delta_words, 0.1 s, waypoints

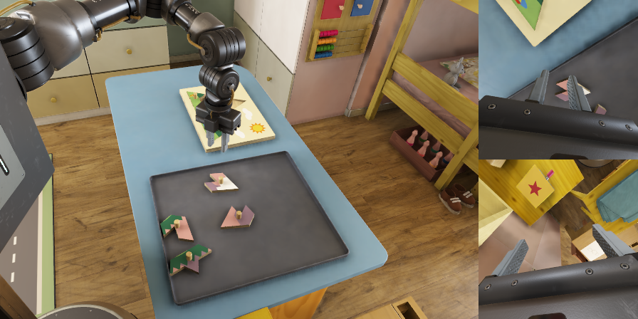R -97 349 -202, 0 100 0, 9 0 100, 110. L -18 647 720, 0 100 0, 88 0 -47, 32. Base. Camera 731, 5 70 72, 100 -6 0

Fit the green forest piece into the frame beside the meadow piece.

R left 1 tipaway 0 L left 4 down 1 near 33 ccw 2 B501500500
